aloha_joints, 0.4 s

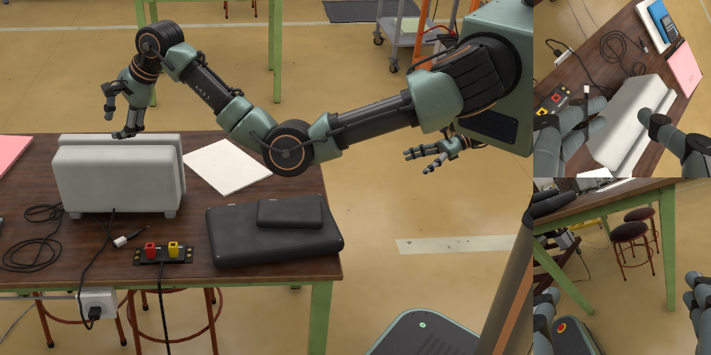R joints -9 31 50 121 -70 -24, 366 -336 691, 52 77 -37, 75 -62 -23, 126, tips 0 -75 146, 12 74 147, -12 74 147. L joints 52 34 71 17 -93 162, 678 547 1101, 49 25 -84, 87 -12 47, 32, tips 0 25 146, 12 -24 146, -12 -24 146. Torso joints 732. Camera -222 1075 1678, 54 -61 -59, -75 -66 0
[0.901, 0.589, 1.241, 0.298, -1.618, 2.821, 0.25, 0.000, 0.025, 0.146, 0.012, -0.024, 0.146, -0.012, -0.024, 0.146, -0.164, 0.537, 0.872, 2.119, -1.227, -0.423, 1.00, 0.000, -0.075, 0.146, 0.012, 0.074, 0.147, -0.012, 0.074, 0.147, 0.732]

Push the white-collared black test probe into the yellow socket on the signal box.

[0.913, 0.587, 1.238, 0.294, -1.626, 2.818, 0.25, 0.000, 0.025, 0.146, 0.012, -0.024, 0.147, -0.012, -0.024, 0.147, -0.179, 0.545, 0.902, 2.126, -1.217, -0.409, 1.00, 0.000, -0.075, 0.146, 0.012, 0.074, 0.147, -0.012, 0.074, 0.147, 0.689]
